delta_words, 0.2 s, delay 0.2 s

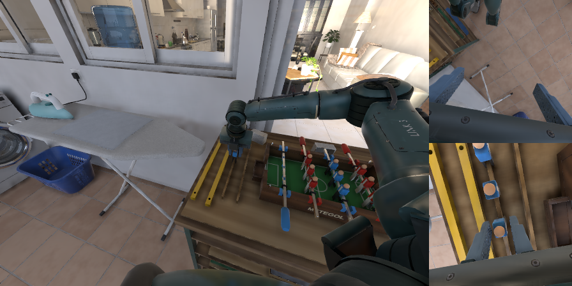R 85 418 474, 8 97 24, 95 0 -31, 30. L -303 89 47, 0 100 0, -93 0 -38, 110. Base. Head -22 38. Camera 482, 0 61 79, 100 0 0

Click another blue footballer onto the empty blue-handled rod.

R right 0 close 30 B500500500 E501500
